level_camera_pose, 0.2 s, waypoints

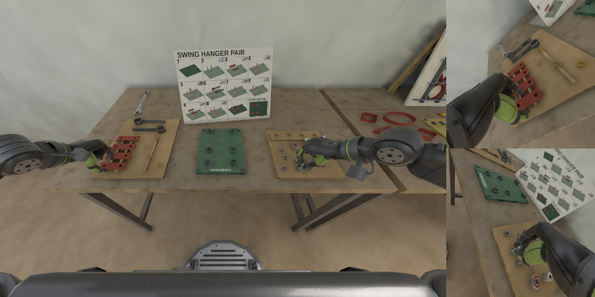R 276 425 285, -4 100 5, -64 -7 76, 0, tips 16 39 124, 24 56 125, 6 52 125, -9 40 61, -21 39 55. L -400 425 291, -1 100 3, 0 3 -100, 21, tips 15 -21 124, 15 -72 126, 6 -43 75, -10 -40 66, -22 -39 60. Base. Head 0 50. Camera 462, 0 76 64, 100 0 0
R569606321496600505436493576000t500500500i500500500m500500500r500500500l500500500 L400606323499600503500503400021t500500500i500500500m500500500r500500500l500500500 B500500500 E500500

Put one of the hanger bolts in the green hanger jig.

R566596321496600505436493576001t500505498i499496498m500498498r499501499 L400606322499600503500503400021r500500501l501500500
